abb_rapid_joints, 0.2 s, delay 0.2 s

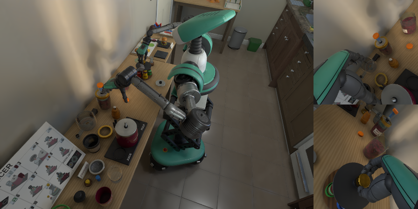R joints 110 72 -115 108 120 -53 -54, 443 -223 141, -1 0 -100, 24 97 -1, 27, tips 15 26 124, 24 68 125, 6 68 124, -10 42 56, -22 42 51. L joints 77 115 -46 124 115 -71 -5, 344 392 355, 0 0 -100, -94 34 0, 96, tips 15 12 123, 21 -106 124, 4 -106 125, -13 -107 122, -28 -104 102. Torso joints 268. Base. Camera -7 931 996, 17 -64 -75, -95 -31 6
T_ROB_R: MoveAbsJ [109.8,71.5,-114.7,108.0,120.5,-52.7,-53.5], vmax, fine, tool0;
T_ROB_R: g_MoveTo 27.3;
T_ROB_R: Set_thumb [15.3,25.7,123.6];
T_ROB_R: Set_index [23.6,68.3,125.0];
T_ROB_R: Set_middle [6.4,67.8,124.4];
T_ROB_R: Set_ring [-9.9,42.4,55.9];
T_ROB_R: Set_little [-21.9,41.8,50.9];
T_ROB_L: MoveAbsJ [77.2,115.1,-46.1,123.5,115.5,-70.7,-4.9], vmax, fine, tool0;
T_ROB_L: g_MoveTo 96.0;
T_ROB_L: Set_thumb [15.1,12.1,123.0];
T_ROB_L: Set_index [21.1,-105.7,124.2];
T_ROB_L: Set_middle [3.7,-105.8,125.3];
T_ROB_L: Set_ring [-12.5,-106.9,121.6];
T_ROB_L: Set_little [-28.1,-104.4,102.2];
Set_torso [268.2];
Set_base [0.0,0.0,0.0];

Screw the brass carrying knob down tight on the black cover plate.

T_ROB_R: MoveAbsJ [113.3,79.3,-118.7,124.7,78.7,-42.6,12.9], vmax, fine, tool0;
T_ROB_R: g_MoveTo 12.2;
T_ROB_R: Set_thumb [17.5,43.8,118.7];
T_ROB_R: Set_index [21.9,57.9,122.3];
T_ROB_R: Set_middle [5.4,59.7,121.8];
T_ROB_R: Set_ring [-10.0,42.6,55.8];
T_ROB_R: Set_little [-21.4,41.4,51.2];
T_ROB_L: MoveAbsJ [77.2,115.0,-45.9,123.5,115.4,-70.7,-4.8], vmax, fine, tool0;
T_ROB_L: Set_thumb [15.1,12.0,123.1];
T_ROB_L: Set_middle [3.6,-106.1,125.7];
